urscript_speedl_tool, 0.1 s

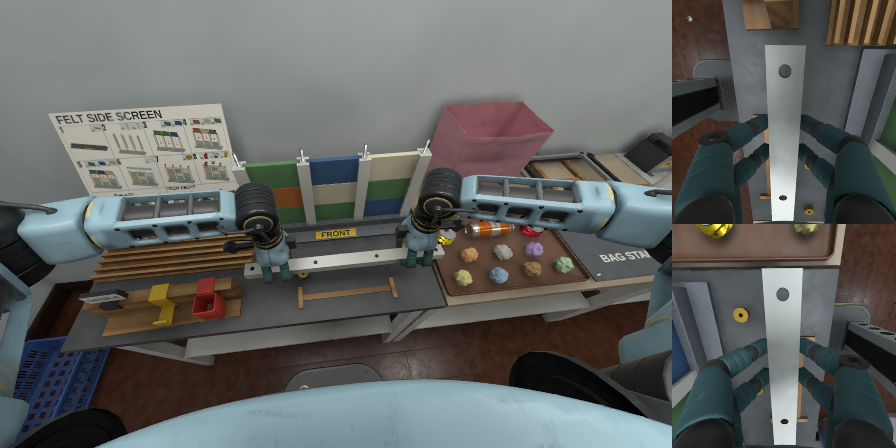R 181 526 281, 0 100 0, 11 0 -99, 24, tips 18 -20 130, 19 20 130, -19 20 130, -19 -20 130. L -132 526 245, 0 100 0, -12 0 99, 24, tips 19 20 130, 19 -20 130, -19 -20 130, -19 20 131. Base. Head -6 55. Camera 659, 0 82 58, 100 0 0

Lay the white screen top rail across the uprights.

speedl(in_tool([-0.006, -0.102, -0.191, 0.00, 0.00, 0.00]), a=5) # right
rq_move(234) # right
set_thumb([0.000, 0.000, 0.000]) # right
set_index([0.000, 0.000, 0.000]) # right
set_middle([0.000, 0.000, 0.000]) # right
set_ring([0.000, 0.000, 0.000]) # right
speedl(in_tool([0.007, 0.105, -0.189, 0.00, 0.00, 0.00]), a=5) # left
rq_move(235) # left
set_thumb([0.000, 0.000, 0.000]) # left
set_index([0.000, 0.000, 0.000]) # left
set_middle([0.000, 0.000, 0.000]) # left
set_ring([0.000, 0.000, 0.000]) # left
set_base([0.000, 0.000, 0.00])
set_head([0.00, 0.00])
